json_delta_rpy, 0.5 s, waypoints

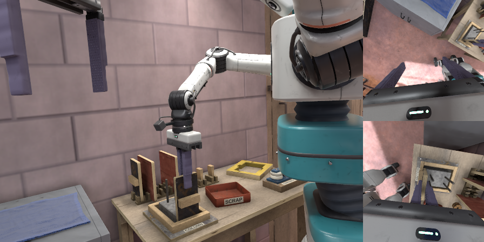R 406 -2 145, 0 0 -100, 81 -59 0, 11. L 415 405 450, 0 0 -100, 0 -100 0, 128. Base. Camera 127 675 431, 38 -92 -12, -92 -37 -6

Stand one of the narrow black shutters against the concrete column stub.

{"right": {"position": {"x": 0.0, "y": 0.0, "z": -1.0}, "rotation": {"roll": 0.1, "pitch": 0.0, "yaw": 0.0}, "grip": 0.26}, "left": {"position": {"x": 0.1, "y": 0.0, "z": -0.1}}, "base": {"forward": -0.1, "left": 0.0, "turn_left": 0.0}}
